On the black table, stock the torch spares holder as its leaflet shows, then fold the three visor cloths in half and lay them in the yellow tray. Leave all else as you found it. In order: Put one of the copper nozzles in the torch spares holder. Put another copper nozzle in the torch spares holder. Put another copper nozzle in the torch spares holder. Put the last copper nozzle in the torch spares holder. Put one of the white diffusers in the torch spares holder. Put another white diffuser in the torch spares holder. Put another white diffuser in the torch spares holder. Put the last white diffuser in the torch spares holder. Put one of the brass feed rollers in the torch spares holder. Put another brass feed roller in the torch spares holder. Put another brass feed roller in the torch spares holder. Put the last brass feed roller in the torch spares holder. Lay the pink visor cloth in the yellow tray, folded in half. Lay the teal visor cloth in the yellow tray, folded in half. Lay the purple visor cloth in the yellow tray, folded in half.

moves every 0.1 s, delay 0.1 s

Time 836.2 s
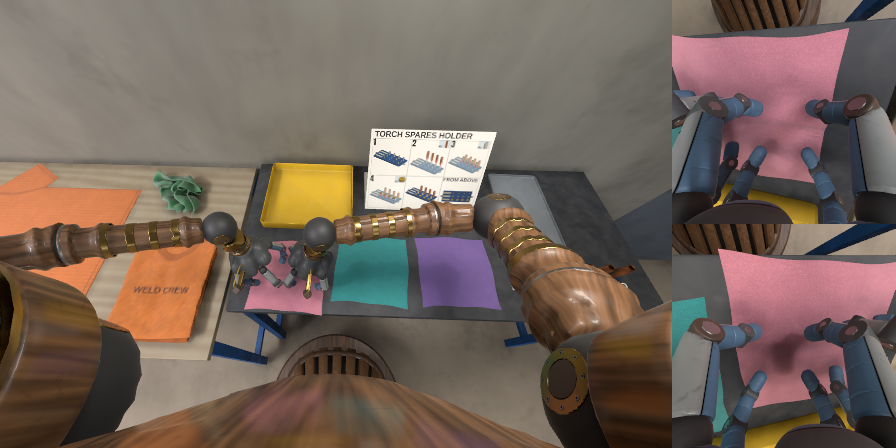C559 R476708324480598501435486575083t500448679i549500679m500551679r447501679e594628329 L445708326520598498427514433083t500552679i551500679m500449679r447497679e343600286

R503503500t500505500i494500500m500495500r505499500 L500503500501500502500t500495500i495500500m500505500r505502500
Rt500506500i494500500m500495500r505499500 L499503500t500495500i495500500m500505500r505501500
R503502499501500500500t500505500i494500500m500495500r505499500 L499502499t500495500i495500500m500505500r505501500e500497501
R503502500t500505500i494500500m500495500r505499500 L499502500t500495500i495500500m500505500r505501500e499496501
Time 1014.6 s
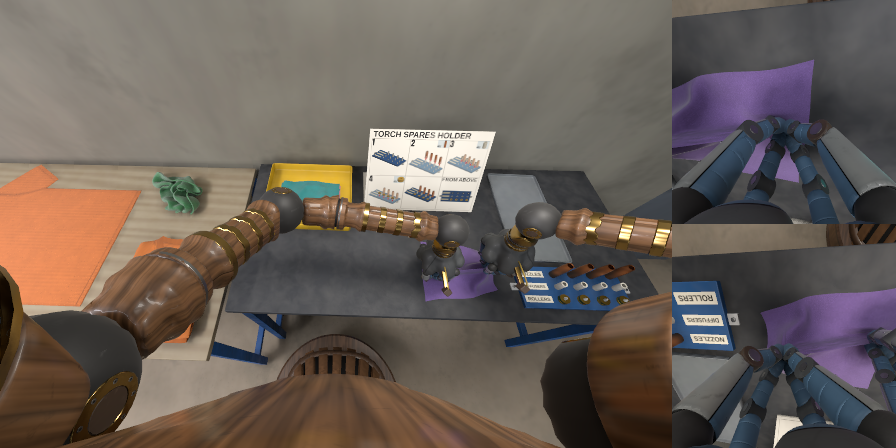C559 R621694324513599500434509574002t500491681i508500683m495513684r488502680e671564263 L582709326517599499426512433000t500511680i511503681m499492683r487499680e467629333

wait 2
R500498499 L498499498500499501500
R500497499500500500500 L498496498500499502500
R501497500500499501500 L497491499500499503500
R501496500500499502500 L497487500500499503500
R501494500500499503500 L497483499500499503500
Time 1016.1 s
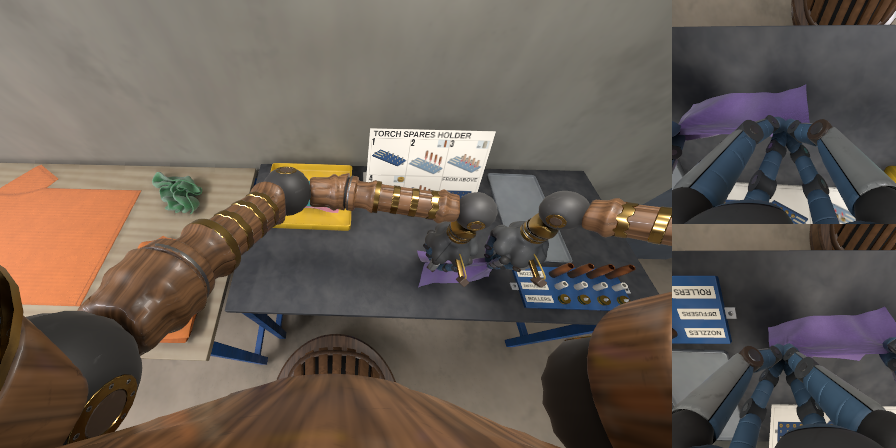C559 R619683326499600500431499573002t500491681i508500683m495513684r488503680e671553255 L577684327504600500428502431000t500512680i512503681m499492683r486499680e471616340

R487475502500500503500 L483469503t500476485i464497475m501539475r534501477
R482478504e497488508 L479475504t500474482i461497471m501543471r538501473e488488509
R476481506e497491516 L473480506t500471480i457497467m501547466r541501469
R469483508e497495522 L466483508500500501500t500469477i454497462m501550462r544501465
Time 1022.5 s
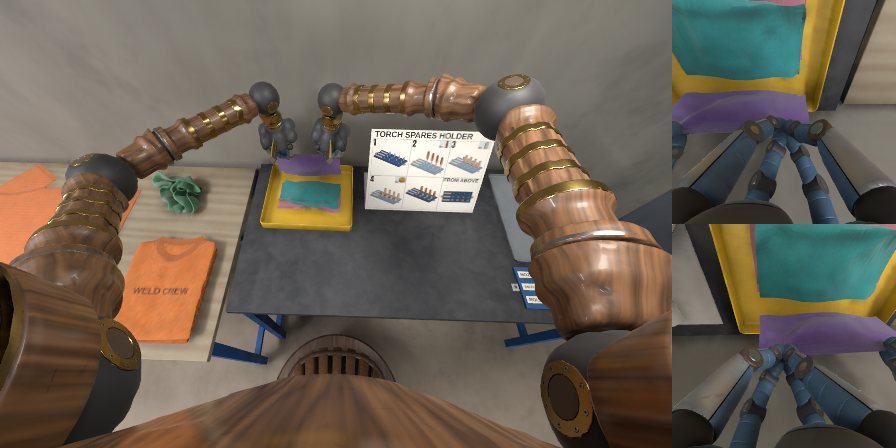C559 R494678429495595530431475568002t500491681i508500683m495513684r488502680e579576351 L452679430501596530427521435000t500511680i511503681m499493683r487499680e382605330

R503518485506501500500 L499518486506500500500
R503519482506501499500e504507498 L499519482506500500500
R502518479506500499500e502506499 L499519480506500500500
R502517478506500498500 L498518479506500500500
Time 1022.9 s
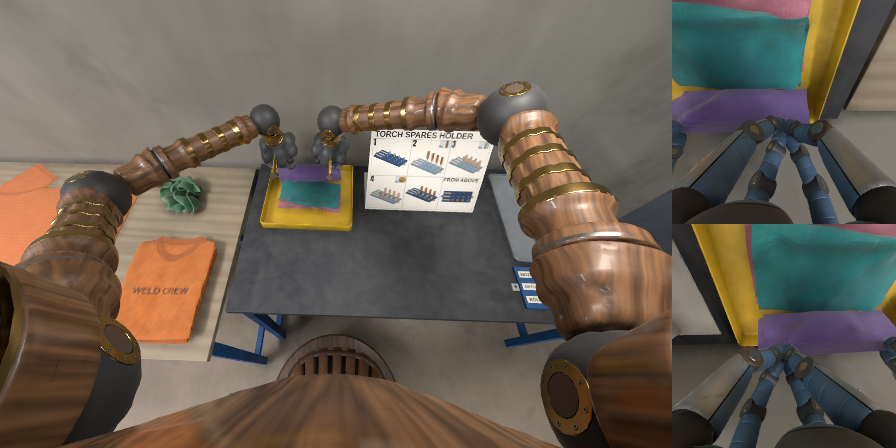C559 R494686423496592538431470566002t500491681i508500683m495513684r488502680e581578350 L452687424501593538428527436000t500511680i511504681m499493683r487499680e377612323

R503517478505501498500 L498517479505500500500
R503516480504501499500 L498515480505500500500
R503515481504501499500 L499515480505500500500
R503514482504501499500e498509499 L499513482504500500500
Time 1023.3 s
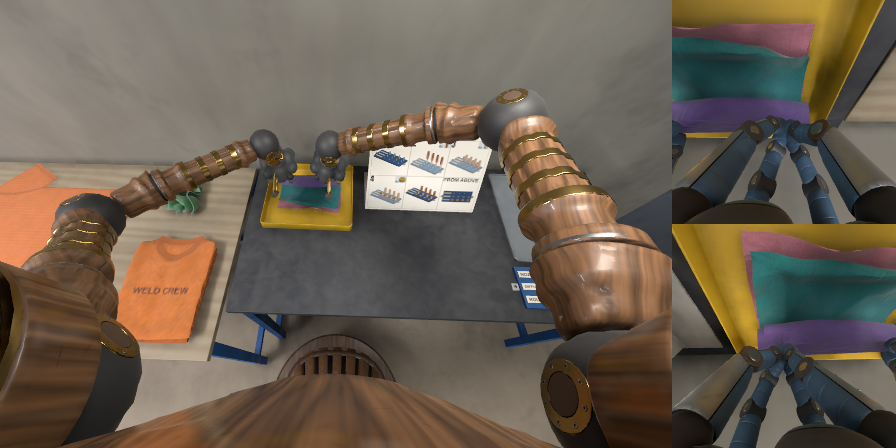C559 R494693415497589545431466564002t500491681i509500683m495513684r488502680e583582350 L452694416502590545428532439000t500511680i511503681m499493683r487499680e373619314

R504512482504501499500 L498512483503499500500
R503510483503501498500 L498511483503500500500e496508488
R504510484502501498500 L498509485503500501500
R503509485502501499500 L497508486503500501500
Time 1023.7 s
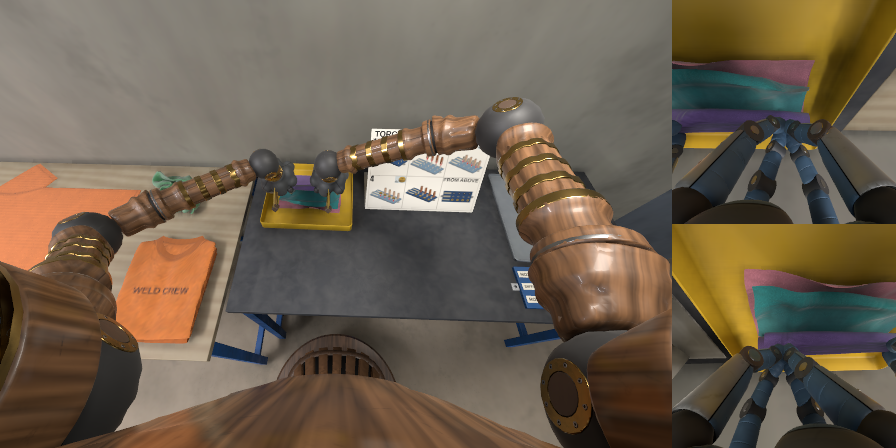C559 R494698408499587549431464562002t500491681i509500683m495513684r488502680e582585349 L452699409502587549428535440000t500511680i511503681m499493683r487499680e370623308

R504507487503501499500 L498508487502500500500
R504505488 L498506488502499500500
R504505488502501498500 L498505488502499500500
R504505490 L498504490502500501500
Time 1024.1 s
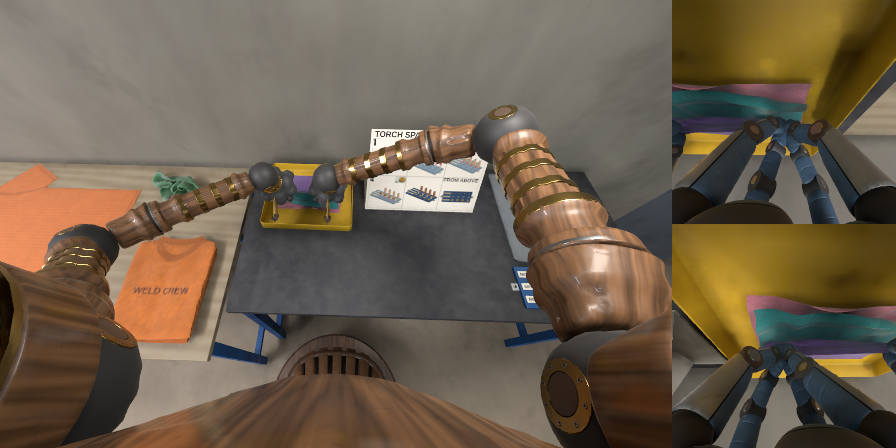C559 R494701403499586551431462562002t500491681i509500683m495513684r488502680e583588349 L451702404502586551428537441000t500511680i511503681m499493683r487499680e369626304

R504503492501501499500 L497502493
R505502495501501499500e496500501 L498501496
Re497499501 L498501498
hold
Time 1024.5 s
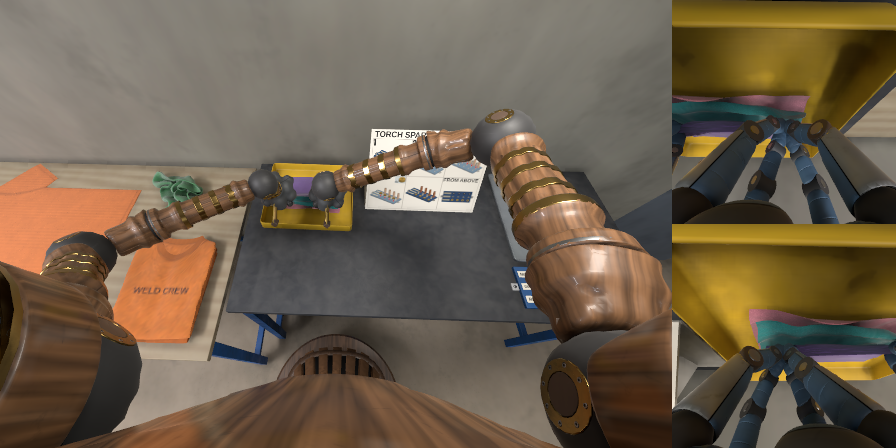C559 R494703400500585553431462561002t500491681i509500683m495513684r488502680e582589349 L451703401502585552428538442000t500511680i511503681m499492683r487499680e368628301

hold
hold
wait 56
R503500499498501499500t500532477m504451463r543498466 L499501499499500500500t500470478i455497463m501549463
R502501498496501499500t500516488i468500479m504467477r528498478 L500501498497500501500t500484488i470497476m501534477r528502478
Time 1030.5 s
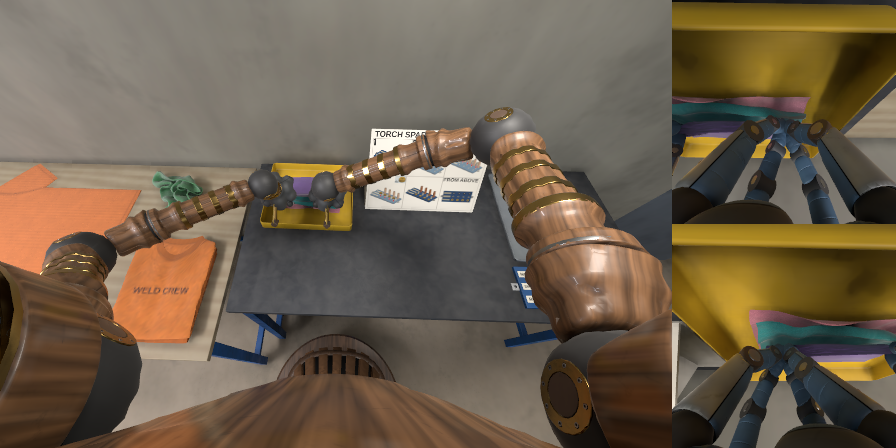C559 R494703400500585553431462561002t500491681i509500683m495513684r488502680e582589349 L451703401502585552428537442000t500511680i511503681m499492683r487498680e368628301

R503501497494501500500t500489496i497500492m504499491r494498495 L500500498494500501500t500511497i505497493m501501493r490502497
R503500496492501500500t500466499i533500496m504531497r468498499 L500499497492500501500t500534500i533497499m501466497r468502500
R503499495491501500500t500459499i542501497m504541496r459499501 L499499495491499501500t500542502i540496499m501455496r460501501
R501499493490500500500t500471501i541501498m503541499r465500503 L500500493491500500500t500527501i538498502m501460499e504490514
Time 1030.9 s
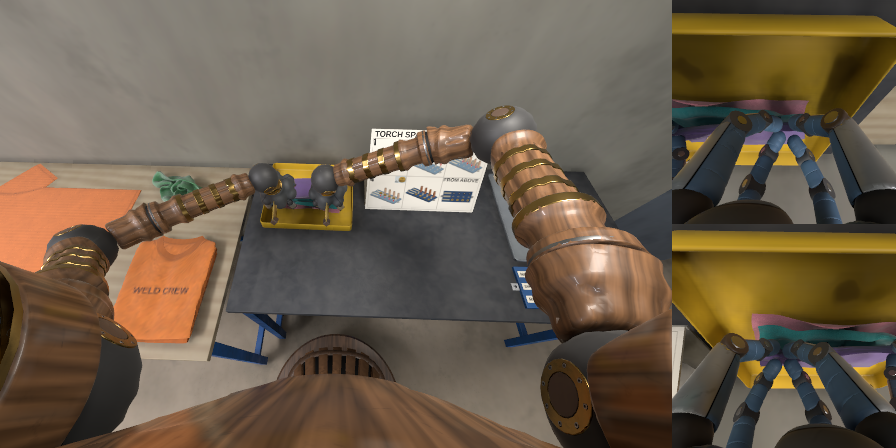C559 R494703399501590544431469566035t500469679i520500679m499524679r473500677e582588349 L451703400501590544428531438032t500532679i527501678m500480679r471500678e369626304

R500500492490500500500t500487499i524500499m501520499r483500500 L501501492491500500500t500512499i518499500m500476499r484500500
R500500492491500500500t500497500i509500500m501506500e497497501 L501500493490500500500t500502499i505500500m500491500
R501500492491500501500m500499501e498498501 L501499493490500501500m500497501r499500500
R501499492491500501500r500500501 L501499493491500501500
